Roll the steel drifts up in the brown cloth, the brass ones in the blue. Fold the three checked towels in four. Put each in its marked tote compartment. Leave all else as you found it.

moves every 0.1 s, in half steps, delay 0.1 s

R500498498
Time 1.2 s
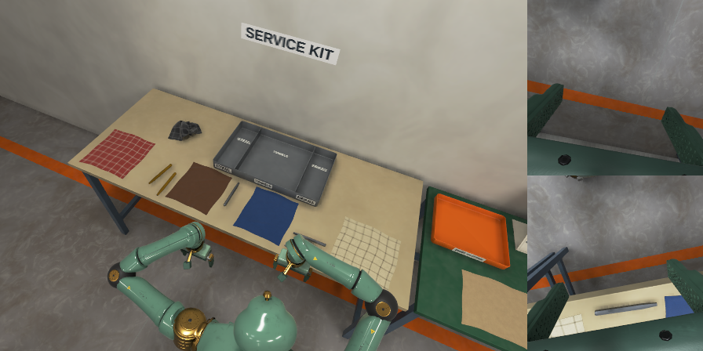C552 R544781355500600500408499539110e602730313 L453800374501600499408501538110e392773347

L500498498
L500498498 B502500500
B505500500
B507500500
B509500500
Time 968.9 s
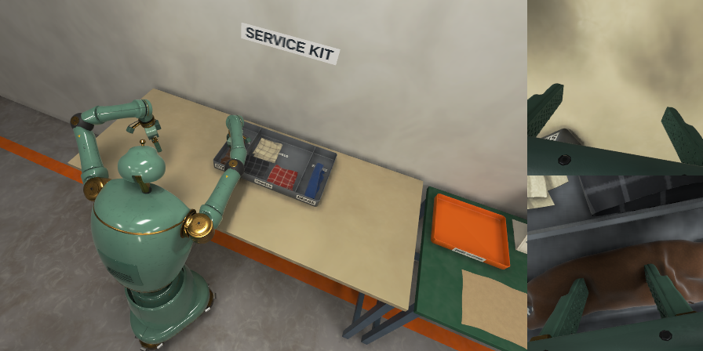C552 R482816541500600500464500407064e485767469 L388774511508600504458500591110e314741505

R509502495
R509502495
R509502495
R509502495
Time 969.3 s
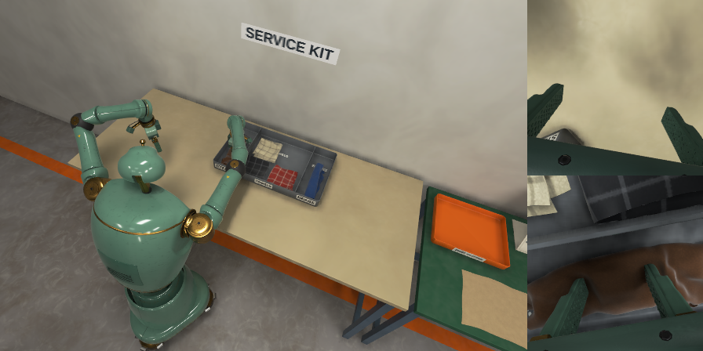C552 R484816541500600500464500407064e486767468 L388774511508600504458500591110e314741505

R511502496
R511502496
R509502495
hold
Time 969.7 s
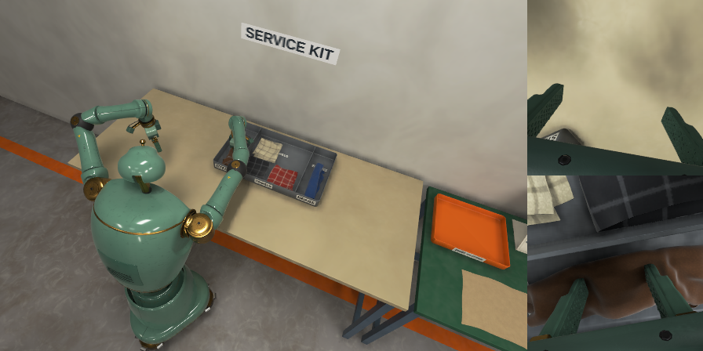C552 R486816540500600500464500407064e487767468 L388774511508600504458500591110e314741505

hold
hold
R505502497
R507502497e502494498
R509502495
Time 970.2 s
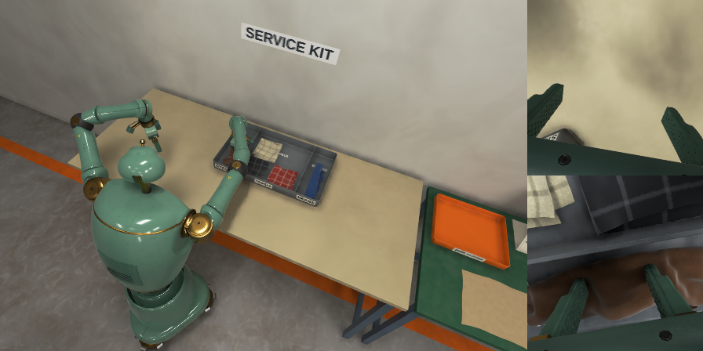C552 R486816540500600500464500407064e488767467 L388774511508600504458500591110e314741505

R509502495
R509502495
R509502495
R509502495
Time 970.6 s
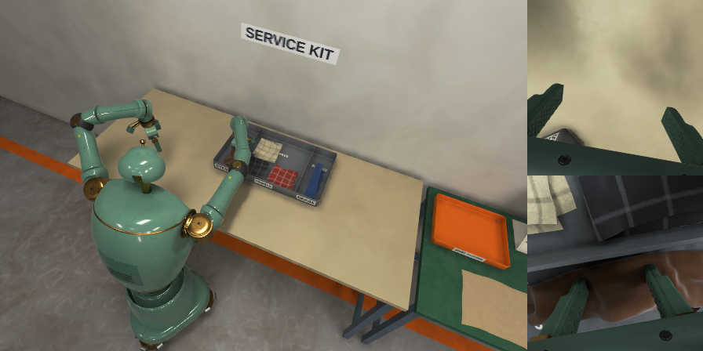C552 R488816539500600500464500407064e489766467 L388774511508600504458500591110e314741505

R509502497
hold
R502502498
hold
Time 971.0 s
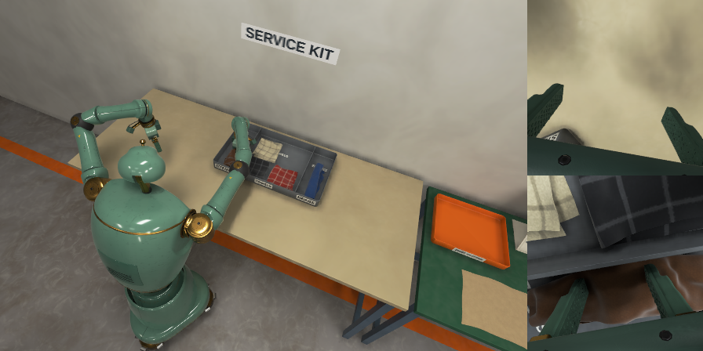C552 R489816539500600500464500407064e490766466 L388774511508600504458500591110e314741505

hold
R500494498
R500486498
R498482498
R496478499500500500512
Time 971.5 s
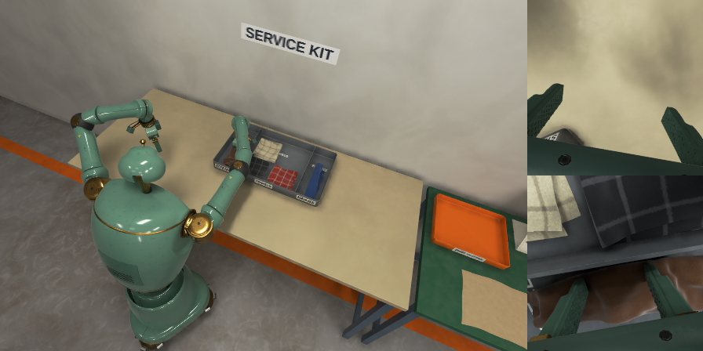C552 R489815539500600500464500407064e490766466 L388774511508600504458500591110e314741505

R488468502
R479460503500500500512
R475454504
R475454504500500500512
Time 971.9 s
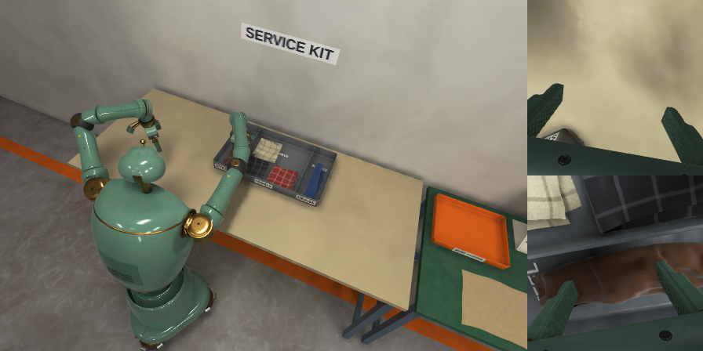C552 R486808539500600500464500407088e487763467 L388774511508600504458500591110e314741505

R475454504
R475458504
R484474501
hold
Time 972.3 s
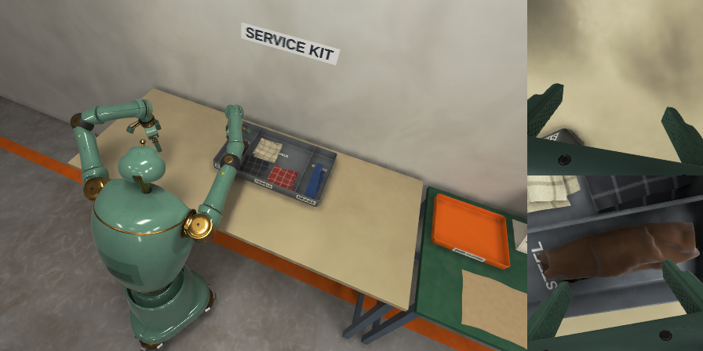C552 R481798540500600500464500407100e480758469 L388774511508600504458500591110e314741505

hold
hold
hold
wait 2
R502500500
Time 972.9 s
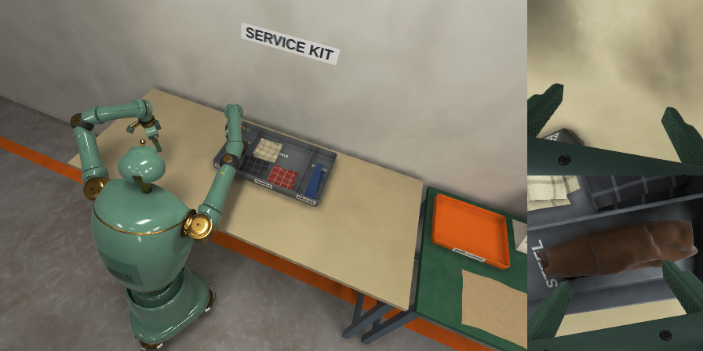C552 R481798540500600500464500407100e479758469 L388774511508600504458500591110e314741505

hold
hold
hold
R516482476498494498503 L541508507498490498500
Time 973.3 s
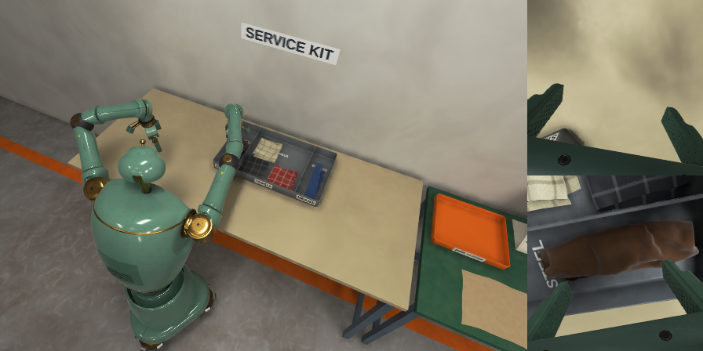C552 R481799540500600500464500407100e479758470 L388774511508600504458500591110e314741505

R534466453499486496505 L583518515497480493500
R546460442498480498500 L602522518497476493500
R542458442498480498500 L598522518497478493500
R537456443499480496500 L596522519497478491500
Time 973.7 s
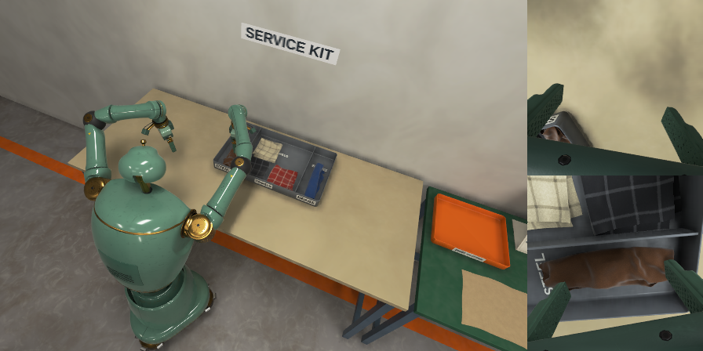C552 R488792531503600500474500403105e492754463 L405778515511599503445504584110e326740508

R537458443499482496505 L596522519497476491500
R540458441497482495500 L598522518497476491500
R539460447496482497500 L593520517499478492500
R523474467498488498500 L557512511501486494500
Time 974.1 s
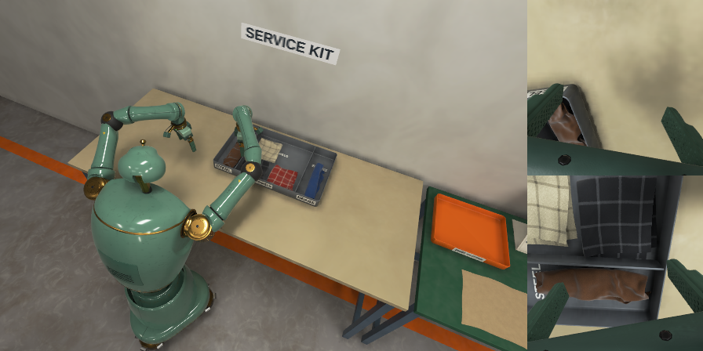C552 R497783519507600500488501401110e504749452 L426783519515599502432509573110e344742511

R506490487 L520504503
hold
hold
R506490473500490500500 L530510503498494498500
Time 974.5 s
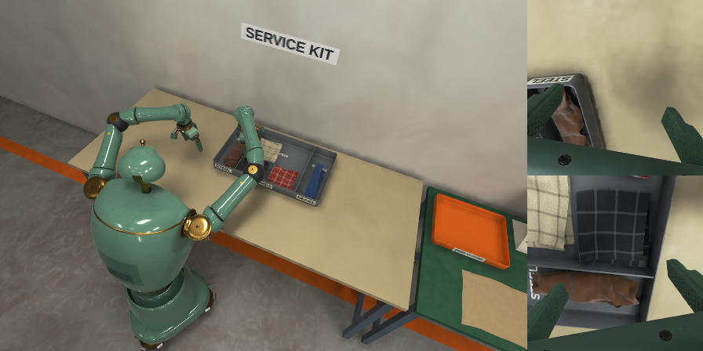C552 R498781516507600500492500400110e506748449 L430784520517599503429510570110e350743511

R512482449500480500500 L560520505495488495500
R516480440500478500500 L572524503495484495500
R514480439498478498500 L570524505495484493500
R512480439498476498500 L570524505495484493500
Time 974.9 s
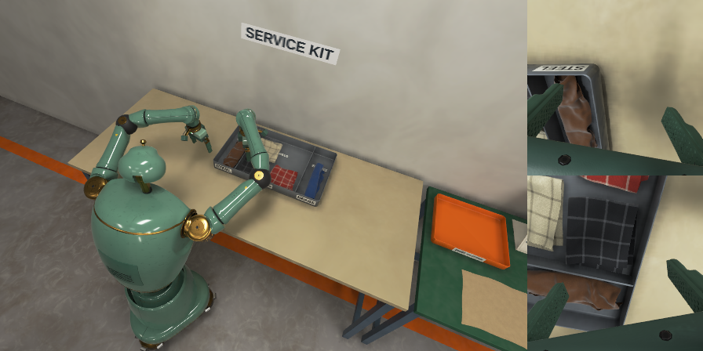C552 R501778506508600501505501400110e513747441 L443788521519598501424514563110e359745511

R513478441498476500500e525480443 L570524505495484493500
R516480440500478500500e522474441 L572524505495484493500
R514480439500478498500e520478438 L570524505495486493500
R512480439498476498500 L570524505497486495500
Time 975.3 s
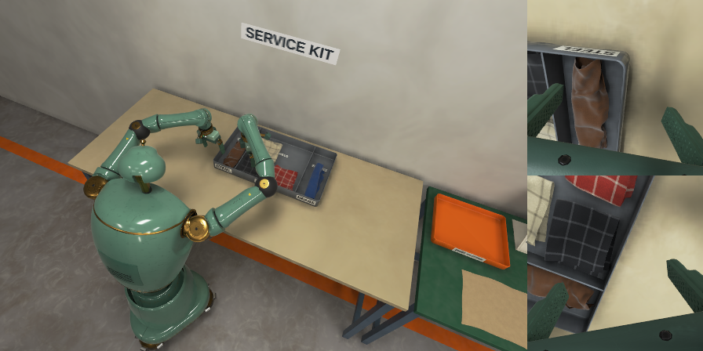C552 R504774494509600503522501403110e519743429 L458794522523597498418521553110e373750508

R511480445498478500500 L566522504497486495500
R508488465 L542514501499490496500
R502496486498496500500
hold
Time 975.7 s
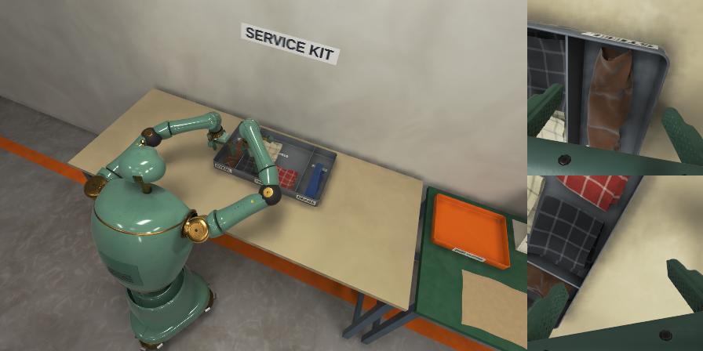C552 R506771484510599504534500406110e522742419 L469798523525597498414524545110e386755502

R498498500500500500500
L499496494500500500500
L494488475499500504500
L486482457497502508500
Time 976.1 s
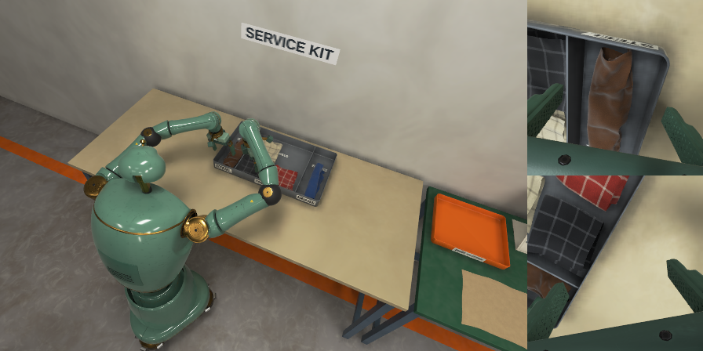C552 R506771484510599504534500406110e522742419 L469798522525597498414524545110e386755502

L489486466497502508500
hold
hold
hold
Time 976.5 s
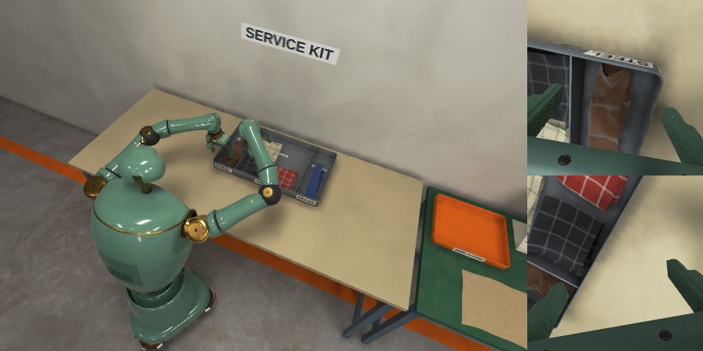C552 R506771484510599504534500406110e522742419 L467795517521598496414521546110e386752501

L462488496502508500500
L424476494506518503500
L406472495505522505500
L406474495505522505500
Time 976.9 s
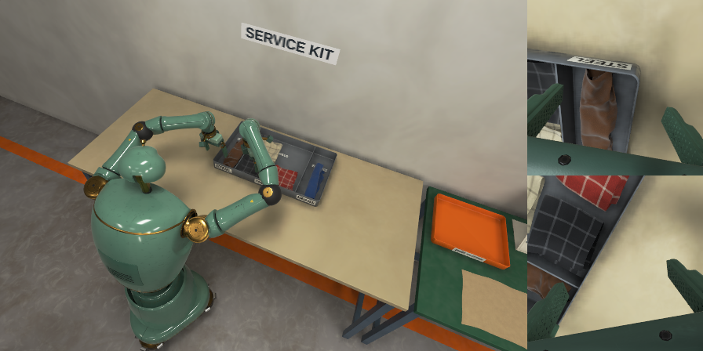C552 R506771485510599504534500406110e522742419 L457792516520598497417518553110e377750506

L408474496505522507500
L408474496503522507500
L408474494503522507500
L408474494505520507500
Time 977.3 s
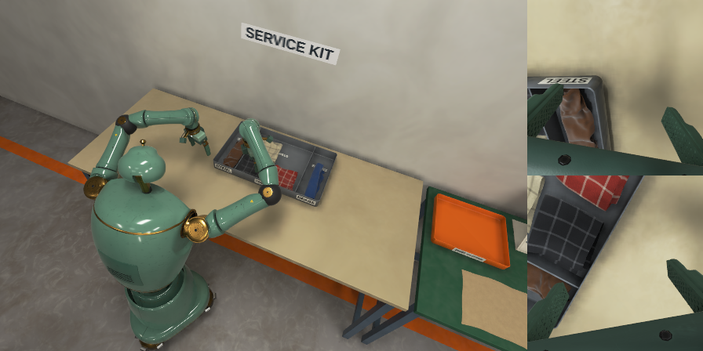C552 R506771484510599504534500406110e522742419 L437787515517599498427514567110e359746511

L408474496505520507500
L408474496505522507500
L408474496505522507500
L408474496503522507500
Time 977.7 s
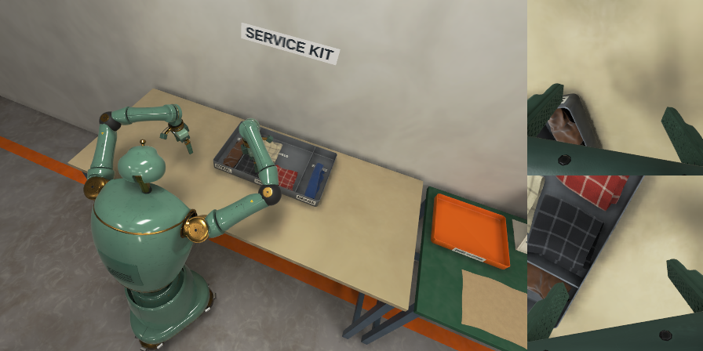C552 R506771485510599504534500406110e522742419 L417782515513599501438507578110e342743512

L408474496503522507500
L408474496505522507500
L408474494505520507500
L414476494505520505500
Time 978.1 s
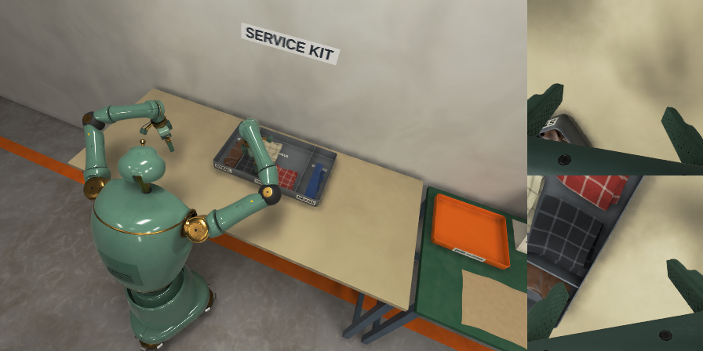C552 R506771485510599504534500406110e522742419 L398777514510599503451502587110e325742509

L446484497
L480494499499504504500
hold
hold
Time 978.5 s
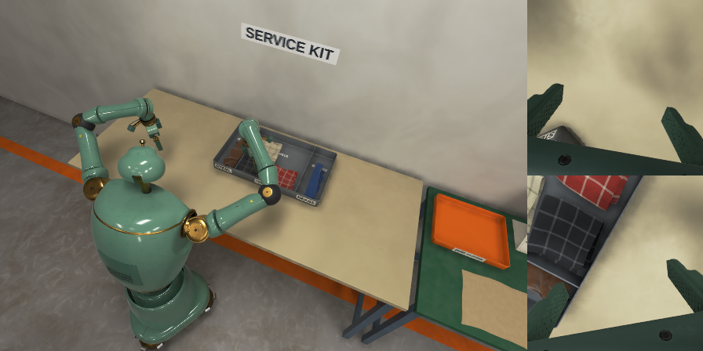C552 R506771484510599504534500406110e522742419 L388774514508600504457500590110e315742506

hold
hold
hold
hold
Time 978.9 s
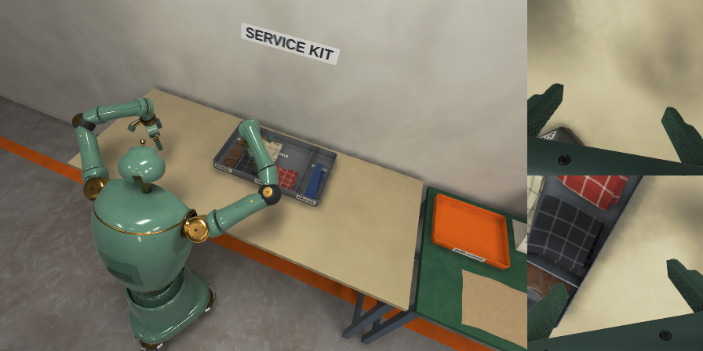C552 R506771484510599504534500406110e522742419 L388774514508600503457500590110e315741506

hold
hold
hold
hold
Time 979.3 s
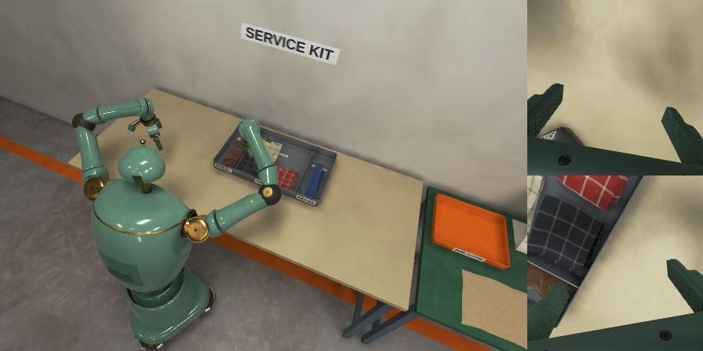C552 R506771484510599504534500406110e522742419 L388774514508600503457500590110e315741506

hold
hold
hold
hold
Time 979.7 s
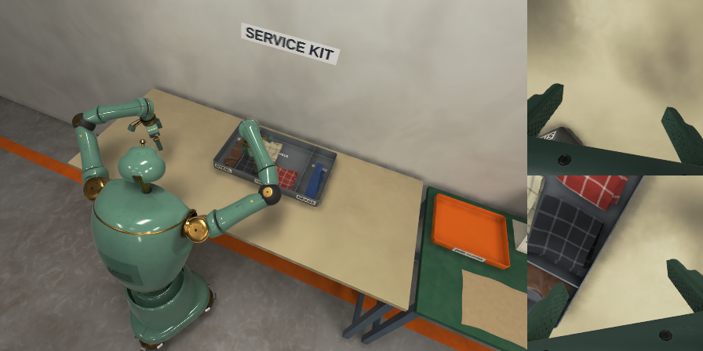C552 R506771484510599504534500406110e522742419 L388774514508600503457500590110e315741506

done
